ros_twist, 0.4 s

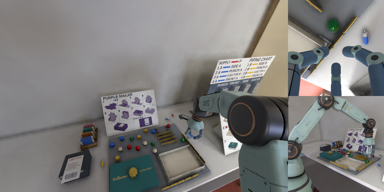R 513 -99 951, -1 0 -100, 42 -91 0, 28, tips 0 -22 147, 19 11 147, -19 11 147. Base. Camera 64 210 1518, 86 0 -51, 0 -100 0

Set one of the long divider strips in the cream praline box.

twist: {linear: {x: 0.003, y: 0.003, z: -0.062}, angular: {x: 0.00, y: 0.01, z: -0.20}}
gripper: {position: 0.028}
thumb: {thumb_x: 0.000, thumb_y: 0.000, thumb_z: 0.000}
index: {index_x: 0.000, index_y: 0.000, index_z: 0.000}
middle: {middle_x: 0.000, middle_y: 0.000, middle_z: 0.000}
cmd_vel: {linear: {x: 0.000, y: 0.000}, angular: {z: 0.000}}
